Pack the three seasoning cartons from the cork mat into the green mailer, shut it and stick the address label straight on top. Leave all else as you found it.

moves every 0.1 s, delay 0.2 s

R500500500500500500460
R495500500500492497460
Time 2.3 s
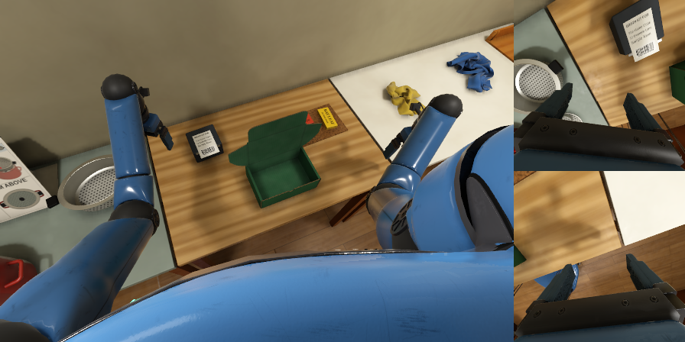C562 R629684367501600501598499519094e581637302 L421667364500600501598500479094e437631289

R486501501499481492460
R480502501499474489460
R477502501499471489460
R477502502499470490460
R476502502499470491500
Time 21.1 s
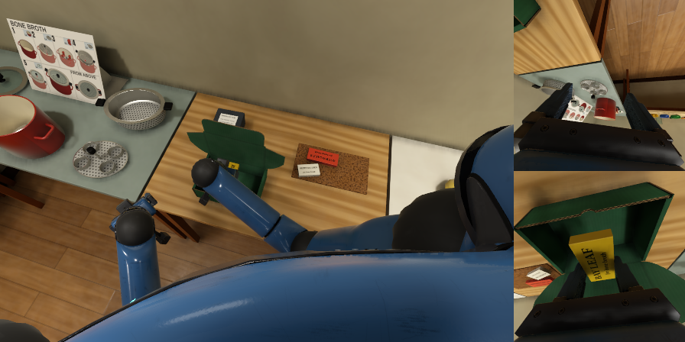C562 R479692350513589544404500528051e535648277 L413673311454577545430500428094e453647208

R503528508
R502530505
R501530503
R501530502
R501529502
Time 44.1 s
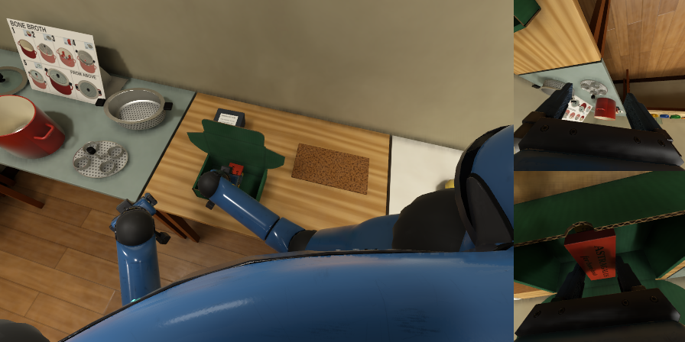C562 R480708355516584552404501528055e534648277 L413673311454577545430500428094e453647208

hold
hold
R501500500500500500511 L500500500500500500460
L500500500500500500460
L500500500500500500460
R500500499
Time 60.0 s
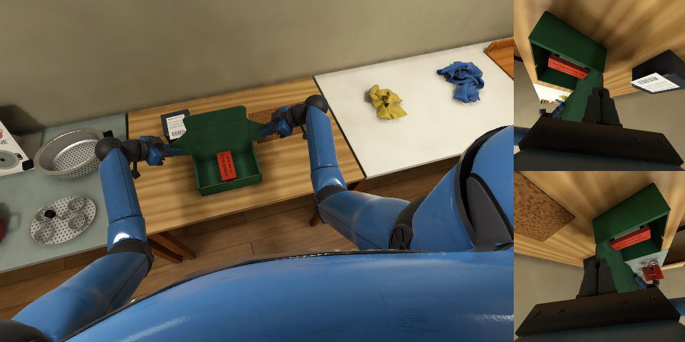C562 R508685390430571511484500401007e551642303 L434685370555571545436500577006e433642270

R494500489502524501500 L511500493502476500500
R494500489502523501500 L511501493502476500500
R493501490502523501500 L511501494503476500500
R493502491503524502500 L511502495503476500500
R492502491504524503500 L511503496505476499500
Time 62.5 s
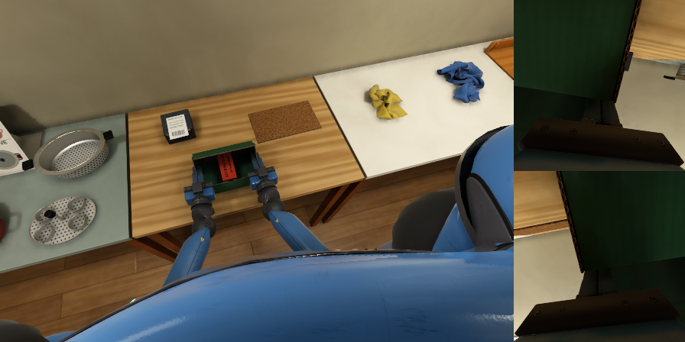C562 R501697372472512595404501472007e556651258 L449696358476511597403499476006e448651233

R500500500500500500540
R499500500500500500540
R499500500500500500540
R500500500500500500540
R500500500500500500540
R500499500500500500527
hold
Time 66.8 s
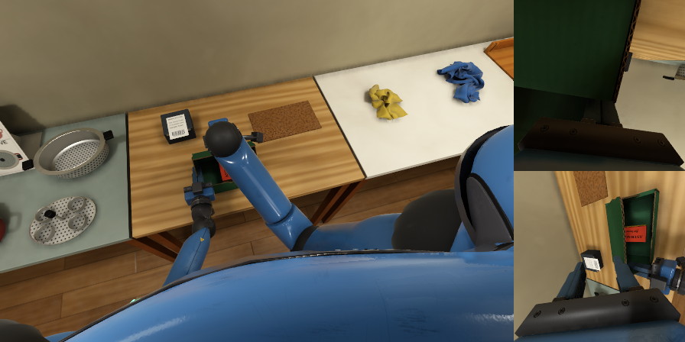C562 R476653361484580558522560423052e535648280 L449696358476512596403499476006e448651232

R501522498497500499500
R502525495494500498500
R501527497491500498500
R500527500489500497500
R499526505488500496500
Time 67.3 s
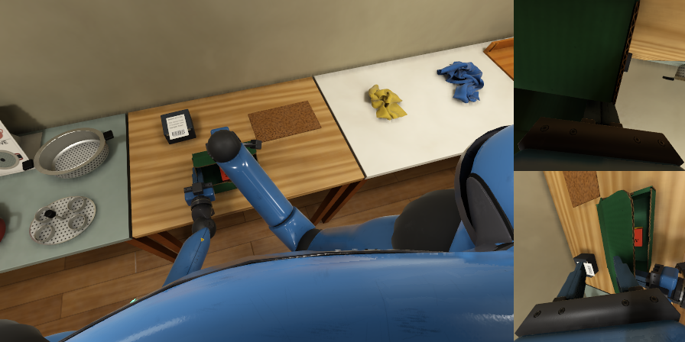C562 R476665361485582555522557421051e537649279 L449697358476512596403499476006e448651233

R498524509488500496500
R498522509487500497500
R499522507486500497500 L500499500
R500520505488500496500
R500513503
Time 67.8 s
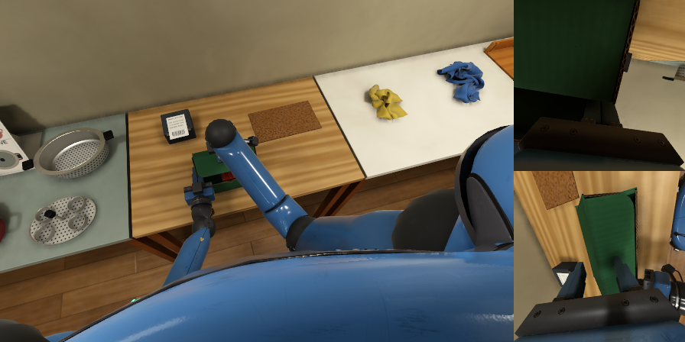C562 R476677363491594534525535410052e532646286 L449697358476512596403499476006e448651233

hold
hold
R500500500500500500500
hold
R500500501
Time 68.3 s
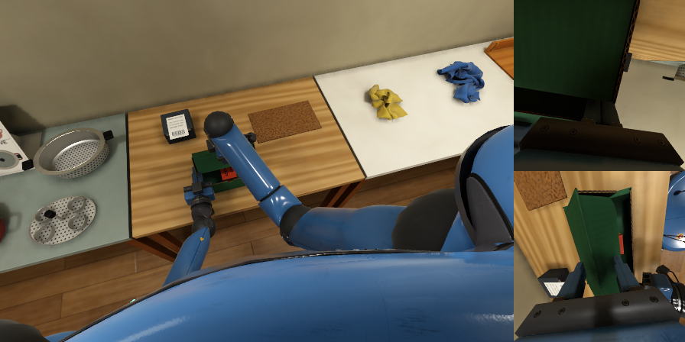C562 R476682364494597524526524407052e529644291 L448697358476512596403499476006e448651233

R500500501501500500484 L500500499500500500516
hold
hold
hold
hold
L500500501
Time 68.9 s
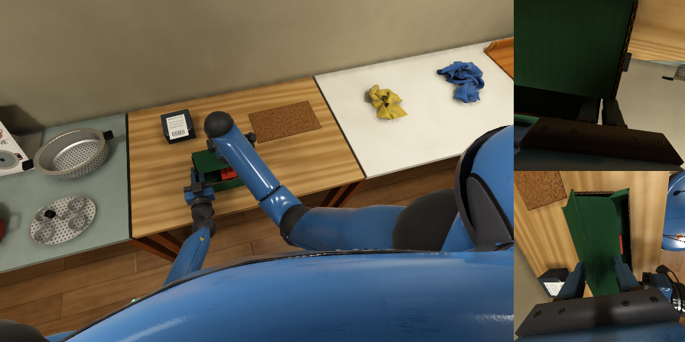C562 R476682364494597523526524406051e529644291 L448697358476512596403499476022e448651233

L502499495
L505497481
L504496469
L496495464
L487496467498500503500
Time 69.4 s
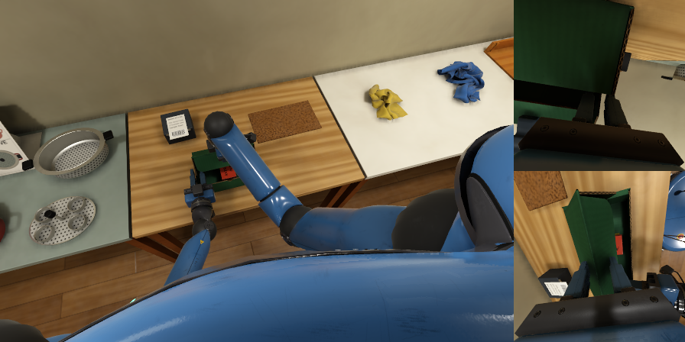C562 R476682364494597524526525407038e529644291 L449696354476512596403499476022e447651229

L479496476494500509500
R500502499502500501500 L477495488490500514500
R501507495507500502500 L481494499489500515500
R502512492512500503500 L487492506489500514500
R503514491514500504500 L490491510490501513500
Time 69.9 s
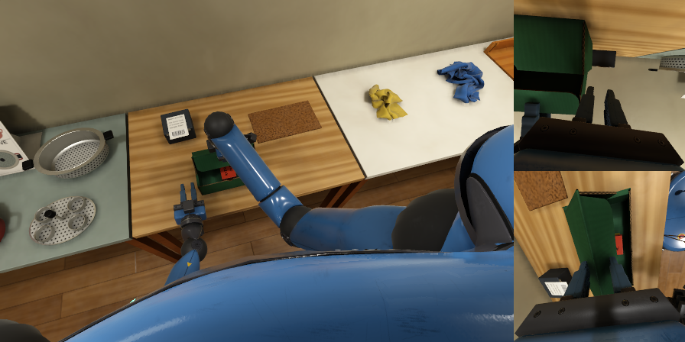C562 R476682364494597524526525407037e530644290 L443694340475517595404489476022e445648213

R503514491514500504500 L491490513490502512500
R502514492513500504500 L491490516490502512500
R502514493513500504500 L491489518491503512500
R502515494514500504500 L491488518491505511500
R502515495514500504500 L492486519492507511500
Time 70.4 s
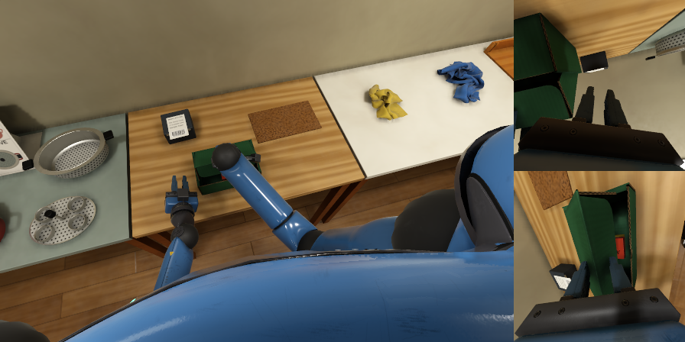C562 R477689360487587548523549416037e540649276 L436689345471529591410459484022e447649215

R502515495514500503500 L493485521493508512500
R501513496511500503500 L492485523494509513500
R501508497506499502500 L492485523495511514500
R500503499 L492484523497512515500
L492484523499513515500
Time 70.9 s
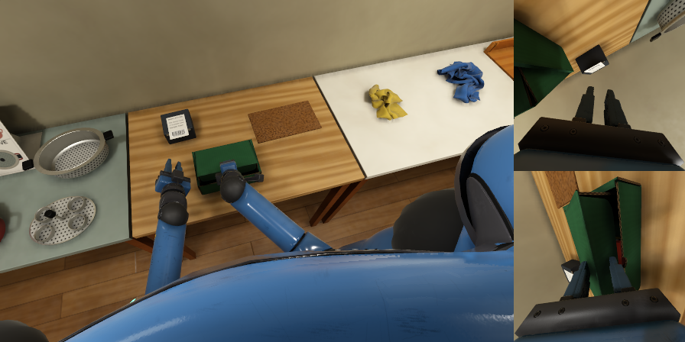C562 R478695357482573566519569430038e549651266 L432682355474536590419441500022e449650224

L492485522500513516500
L493484521501513516500
L493484520502513517500
L493485520503513518500
L494485520504513518500
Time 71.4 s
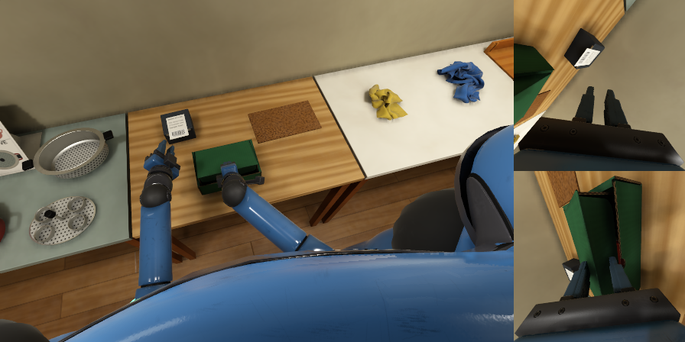C562 R478697357481570569519571432037e550651265 L427673368487532594444420520022e449651235

L495485520504513519500
L494484521504514520500
L494483523505515522500
L495485520505514520500
L497492510502508512500
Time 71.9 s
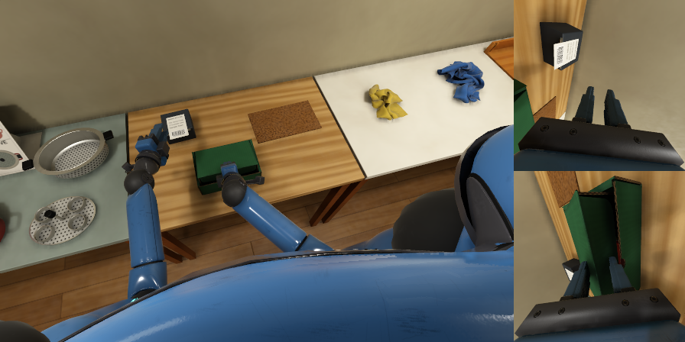C562 R478697357481570569519571432037e550651265 L423664380501524597481405523022e445650246

hold
L500499500
hold
R500502499496500499527
R500505496486501496500
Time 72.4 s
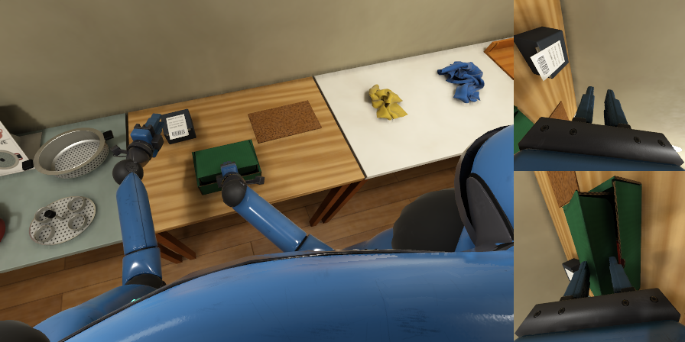C562 R478697357481570569519571432037e550651265 L422660385510521597502402521022e442649252

R500508494481500494500
R500509493485500495500
R501509493491500498500
R502512493
R502513494
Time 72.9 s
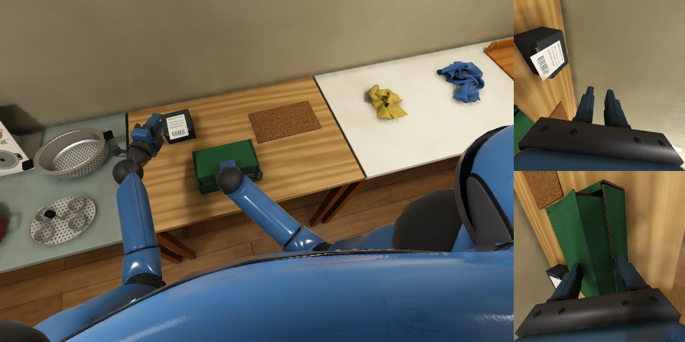C562 R478699354486584552522554419065e545650270 L422660385509521597502402521022e443649252

R502512496499500499500
R501511498
R500510499
R500508499500500500500
R500505500
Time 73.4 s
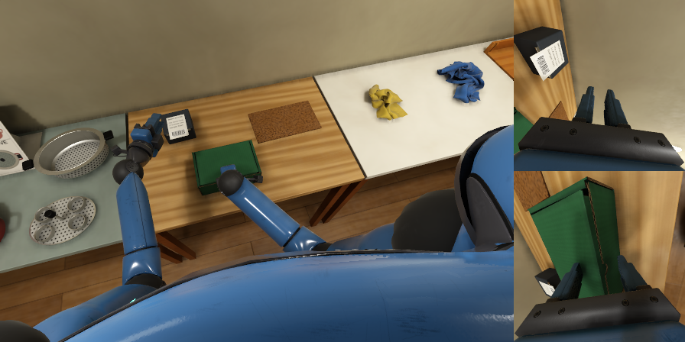C562 R478706352487586549523551417065e545650270 L422660385509521597502402521022e442649253

hold
hold
R501485497 L500500500500500500508
R502469495499501501500 L500500500
R503457495497504505500
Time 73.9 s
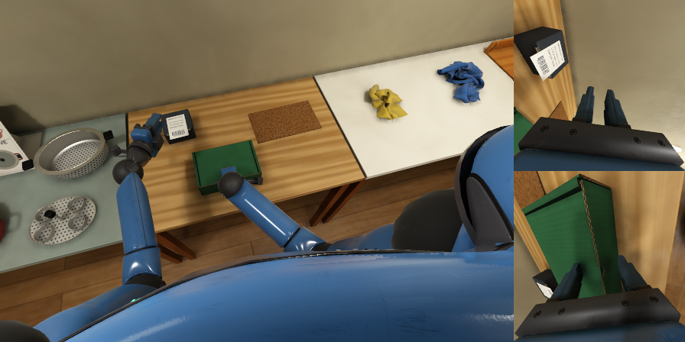C562 R478708352487586549523551417065e545650270 L422660385509521597502402521022e442649252

R507453496495508510500
R516455500492513515500
R526460505490516520500
R532463508489518522500
R535464509489518522500
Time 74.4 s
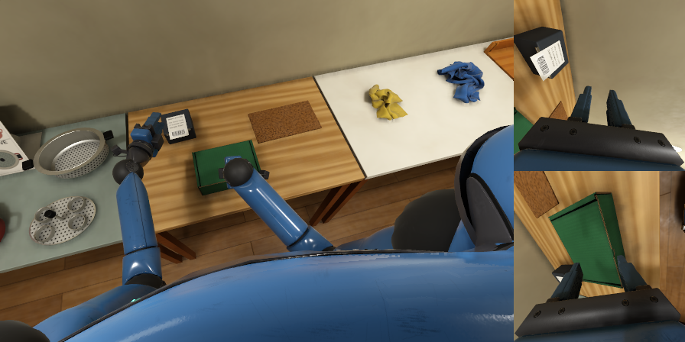C562 R483686350480587544506546412064e549651268 L422660385510521597502402521030e443649253

R534464509489518522500
R532462508488518522500
R531461508488518522500
R528463508490517521500
R517477505494510513500
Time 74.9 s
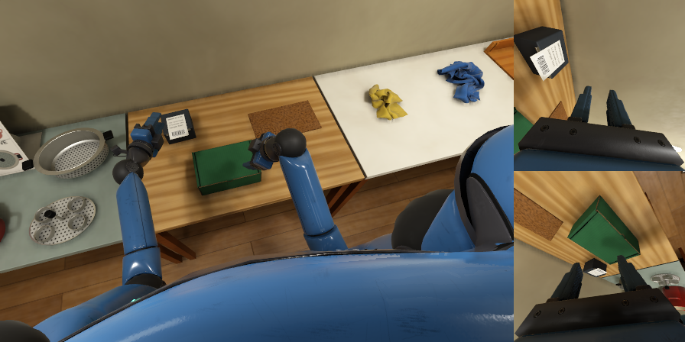C562 R500666354457583536460519410064e552651265 L422660385510521597502402521030e442649252

R506493501
R500500500499501500500
hold
hold
hold
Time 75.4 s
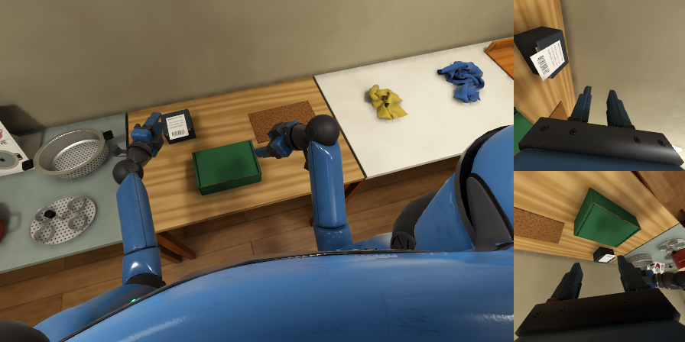C562 R508656356447577536444500417064e552651267 L422660385509521597502402521030e442649252

R500503500e500503500 L501503500e500503500
R500508500e500509500 L501508500e500509500
R500515500e500516500 L500515500e500516500
R500520500e500520499 L499520500e500520500
R500524500e501521497 L499524500e500521500
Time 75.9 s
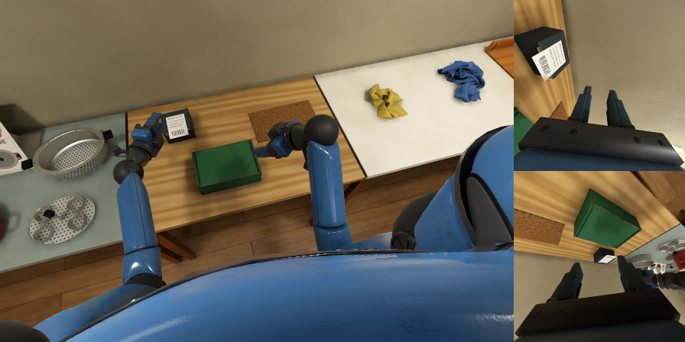C562 R508656357447577536444500417064e552651268 L422660385509521597502402521030e442649252

R500525500e501521497 L500525500e500521500
R500523499e500521498 L500523500e500521500
R500520499e500521499 L500521499e500521500
R500519500e500520500 L500519500e500520499
R500520500e500520500 L500520500e500520500
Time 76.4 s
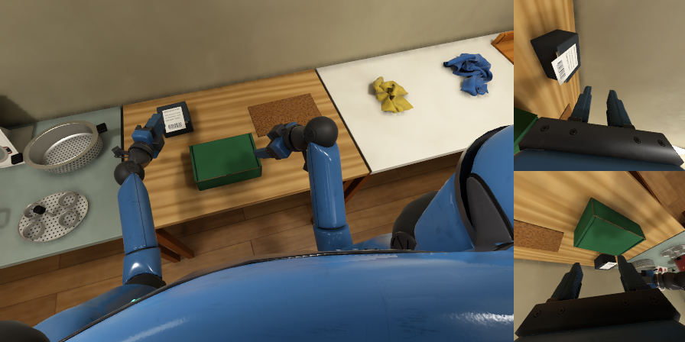C562 R508657356447577536444500417064e552651266 L422662385510521597502402521030e442649252

R500521500e500520500 L500520500e500520500
R500519500e500520500 L500519500e500520499
R500518500e500520501 L500518500e500520500
R500519500e500520500 L500519500e500520500
R500520500e500520499 L500520500e500520499
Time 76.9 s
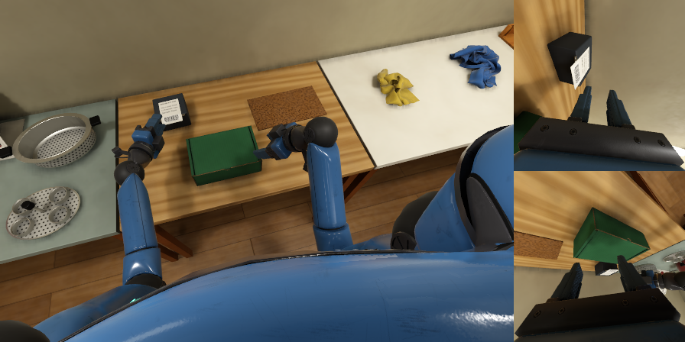C562 R508657357447577536444500417064e552651266 L422662385509521597502402521030e442649252

R500519500e500520500 L500519500e500520499
R500519500e500520500 L500519500e500520499
R500518500e500520500 L500518499e500520499
R501514499e500520502 L500515499e500520499
R501508499e500514503 L500508500e500515500
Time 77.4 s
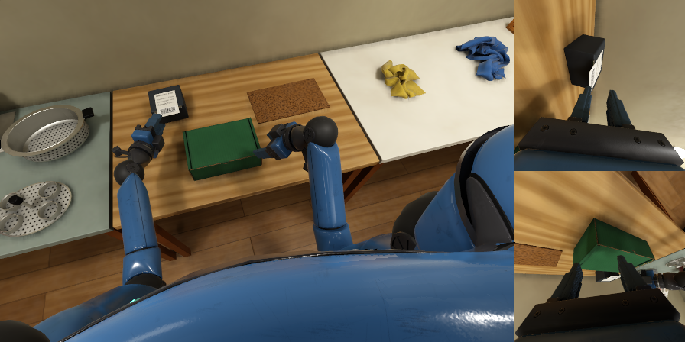C562 R508657357447577536444500417064e552651267 L422662385509521597502402521030e442649252

hold
hold
R500500500
hold
hold
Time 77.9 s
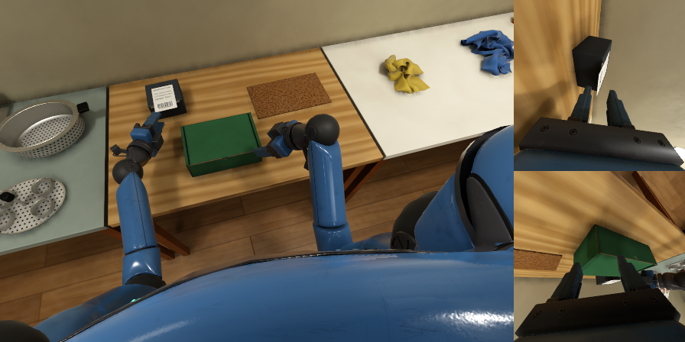C562 R508655356447577536444500417064e552651267 L422660385509521597502402521030e442649252

L502504511
L504506522
L504506524
L504505521
L502504519
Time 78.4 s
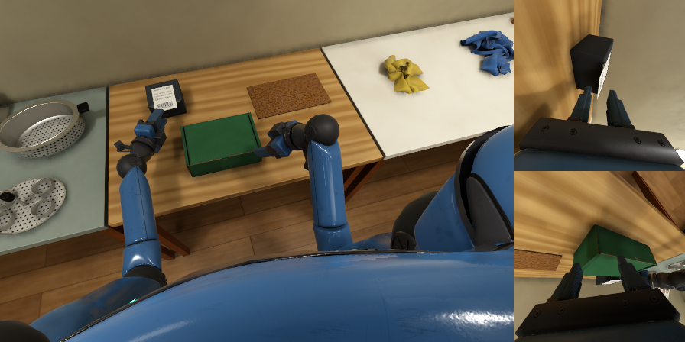C562 R508655357447577536444500417064e552651268 L423661390509521597502402521030e441648257

L502503516
L501502509
hold
L500500500
hold
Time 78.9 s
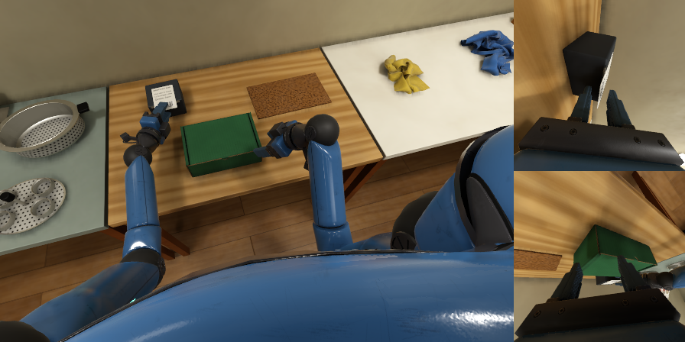C562 R508655357447577536444500417064e552651267 L424664399510521597502402521030e440645265

hold
hold
R500500500500500500460 L500500500501500500470
R500500500500500500460
R500500500500500500460 L500500499500500500500
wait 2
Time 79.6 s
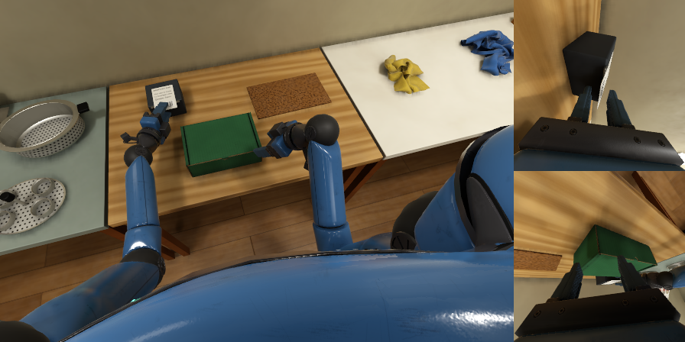C562 R508656357447577536444500417064e552651267 L424664399510520597502402520030e440645265

R500500500501500500461
hold
hold
hold
hold
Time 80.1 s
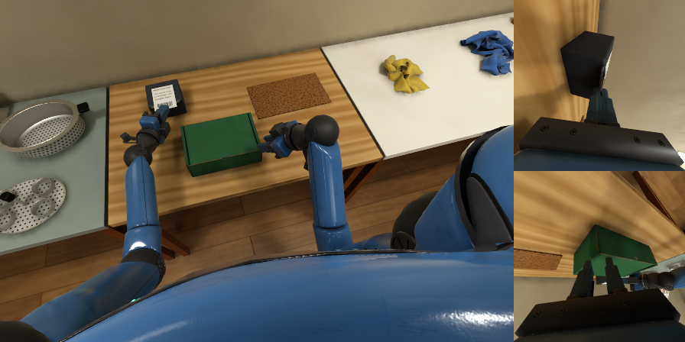C562 R508656357447576537444501417019e552651267 L424662400509519598501402519001e440645266

R494495506499497501500 L502503495
R484486517499491502500 L505500485
R477482525500486501500 L509497473
R475484528502484500500 L510493466
R475487529503484500500 L511489464
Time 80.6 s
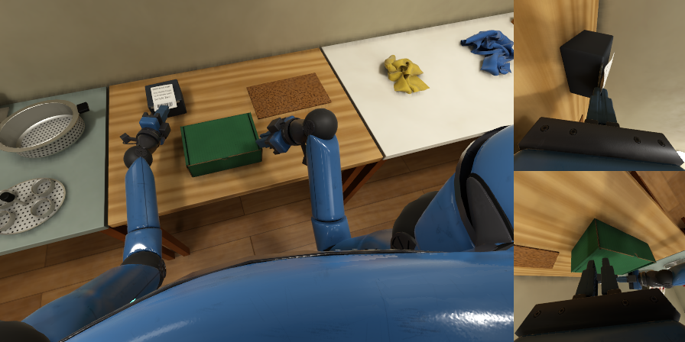C562 R505653360444576533449499414013e551650274 L425662397509519598501402519000e441646262

R476489530502485499500 L513488462
R476491531501487499500 L515483462499503500500
R476492531499488499500 L519477464496507500500
R481494523498492499500 L525471470497507501500
R491496511 L533469477502505502500
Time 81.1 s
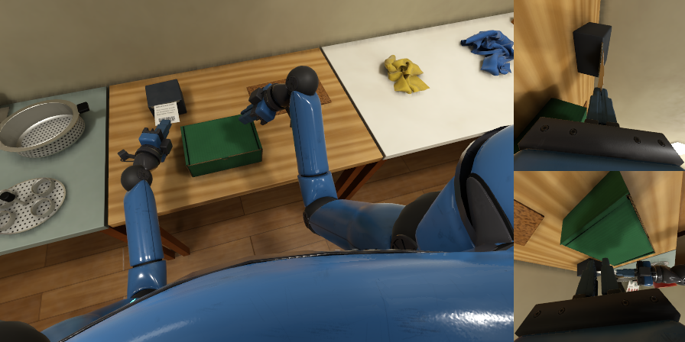C562 R491646376437576517476502403013e544643300 L431656377511521597502402521000e446650243

R499499502500500500500 L542473482506502502500
L547482483507499502500
L550491482506498501500
L550497481
L550501481500500499500
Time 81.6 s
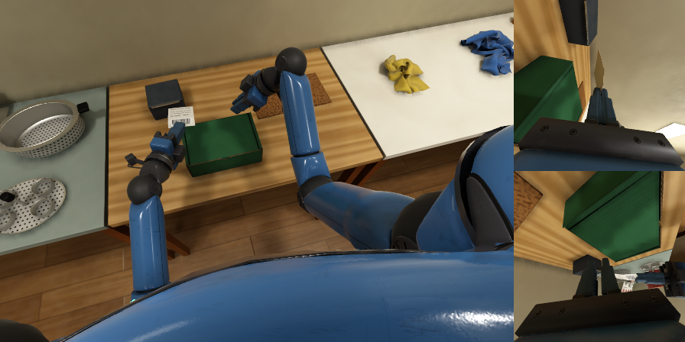C562 R486645382437577511483500401013e541638308 L450642364515519597507402518000e449651230

L551503482496500497500
L539502486495500497500
L518500493
hold
hold
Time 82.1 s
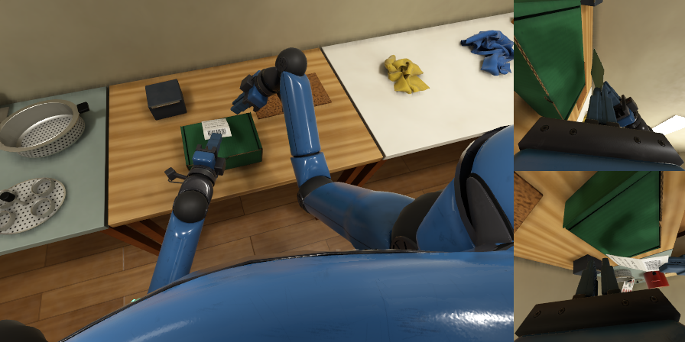C562 R486645382437577511483500401013e541638308 L477642355515520597504402519000e446650223

hold
hold
L500511501499500500500
L499522503
L499523503
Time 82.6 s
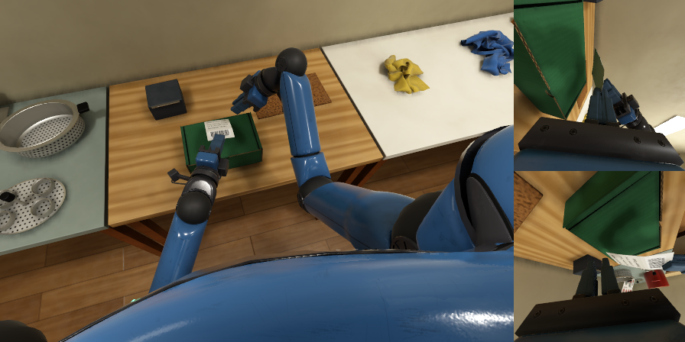C562 R487645382437577511483500402013e541638308 L478642354515520597503402520000e445650223

R498500499 L499518502500500499500
R488505497 L499516502
R478509494 L499515502
R473511492 L499515502
R472511492 L499513502
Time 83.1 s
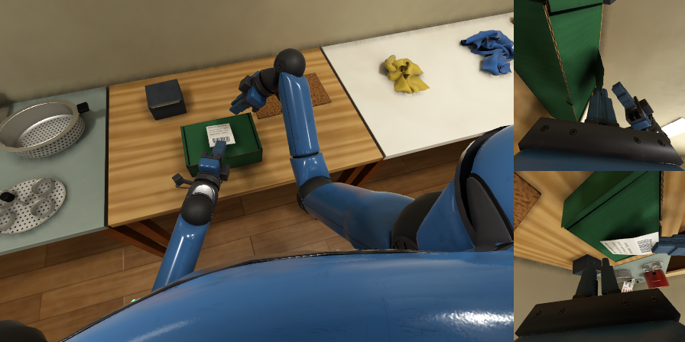C562 R484646382437577511483500402013e540639307 L477653356515521597503402521000e445650223

R473512492500499500500 L500508501
R475511493 L500503500
R485506496
hold
hold
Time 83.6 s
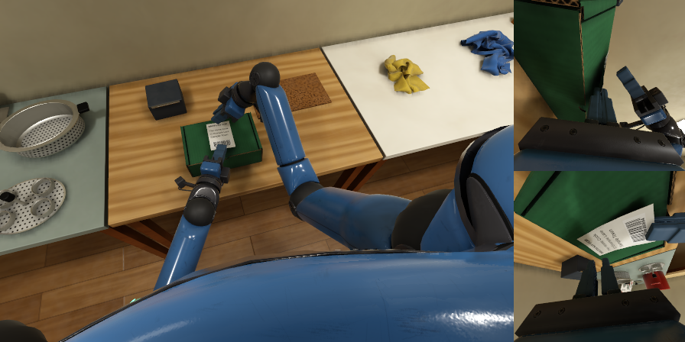C562 R471651378437577511484500401013e535639304 L477659357515521597503402521000e446650223

hold
hold
R500500499
L501499500
hold
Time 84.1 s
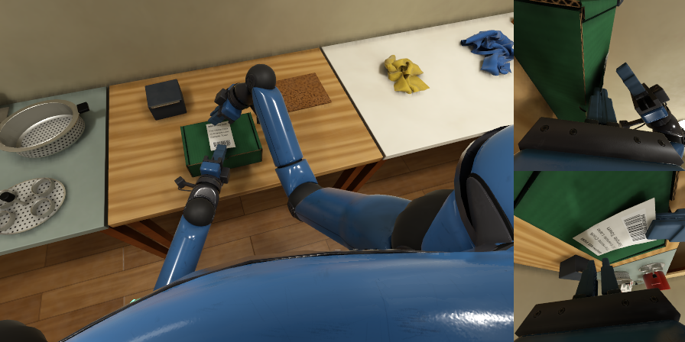C562 R469652378437577511484500401013e535639304 L477659356515521597503402521000e445650223

hold
hold
R500507501
R499515502
R500516501
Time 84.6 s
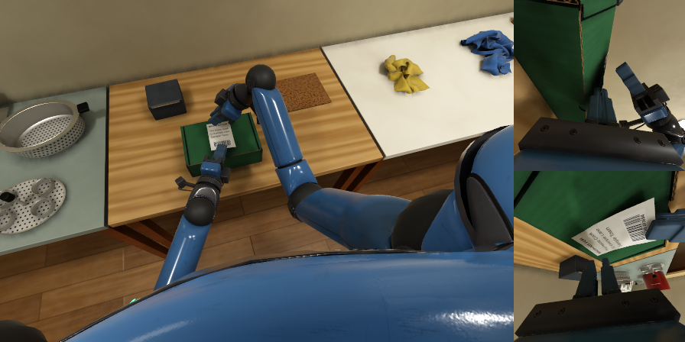C562 R469653377437577511484500401013e535640304 L477659357515521597503402521000e445650223

R500513501
R500510501
R500508500
hold
hold
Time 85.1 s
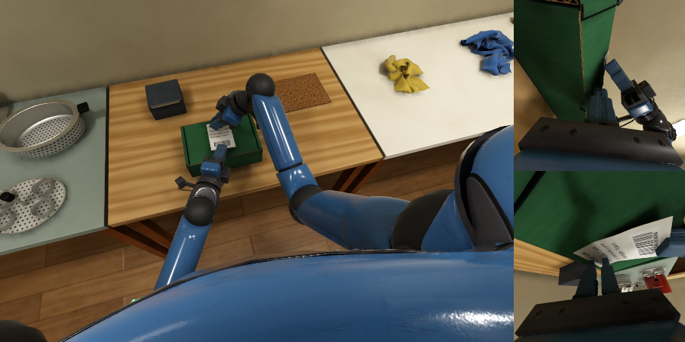C562 R468659378436576511484500401013e536640303 L477659357515521597503402521000e445650223

L500500500499500501515
hold
hold
hold
hold
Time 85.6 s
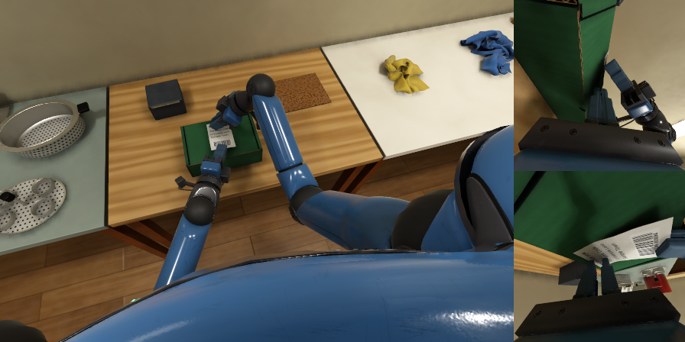C562 R468659378436576511484501401013e536641303 L477659357515521597503402521000e445650224

L500500500500500500500
L500501499
L499498498
L499495495
L498493490
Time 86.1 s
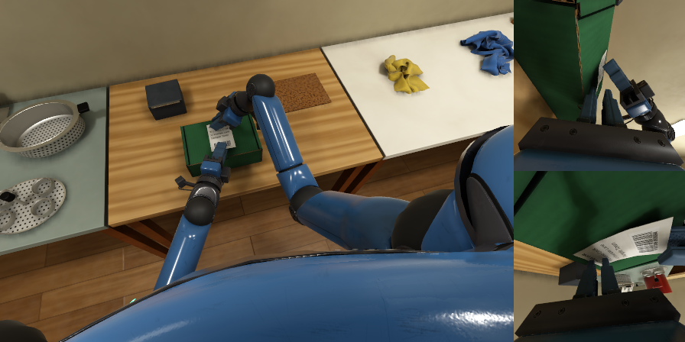C562 R468660378436576511484501401013e536641303 L477658357515521597503402521015e445650224

L496495486
L492496482
L487494480
L480492480
L473491481
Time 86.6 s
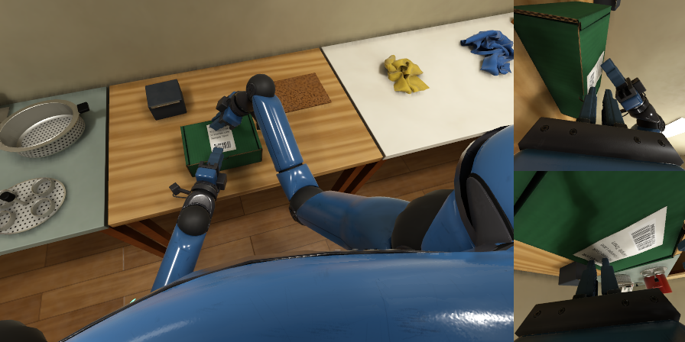C562 R468660378436576511484501401013e536641302 L474655349515522597503402521015e444649217

L470491481
L472492483
L483495490
L495498497
hold
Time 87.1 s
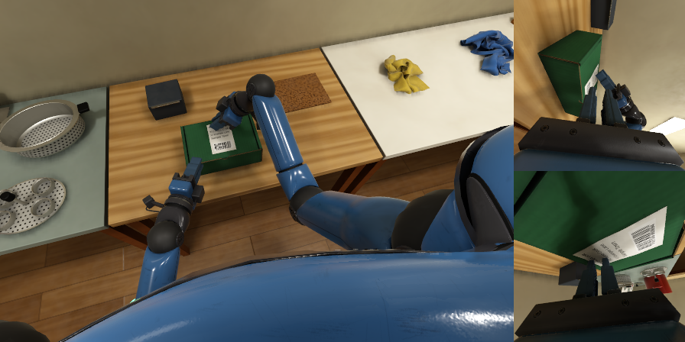C562 R468660378436576511484501401013e536641303 L461651339515522597503402521015e446645203

hold
hold
hold
L500501501
hold
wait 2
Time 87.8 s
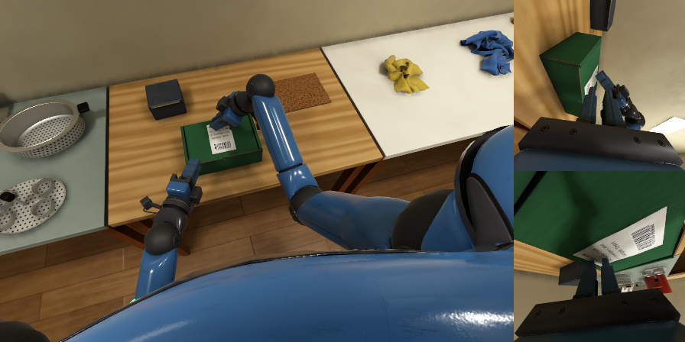C562 R468660378436576511484501401013e536641302 L460651338515521597503402521015e447645202

R501497496 L484497498500495500540
R502491492 L469494494500490500540
R503490485 L464493491500489500540
R505495479 L464492490500489500540
R505502481 L464492490500488500540
R504507487 L464493491500488500535
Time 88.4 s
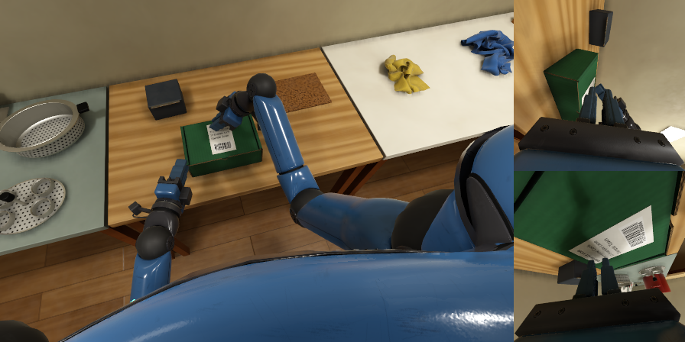C562 R469657374437577511484500401013e537642300 L450649336504522598501402522021e450644199

R502510494 L463494492500488500500
R500510499 L466494492500489501500
R500506500 L479496495500493501500
L492499498500497500500
hold
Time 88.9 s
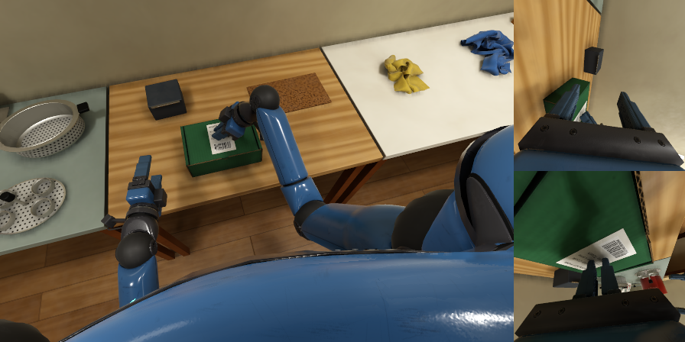C562 R471660369437576511484501401013e539644294 L431645331483521596496402521070e456642197

R500503500
R500497498
R501491496
R503490489
R505494481
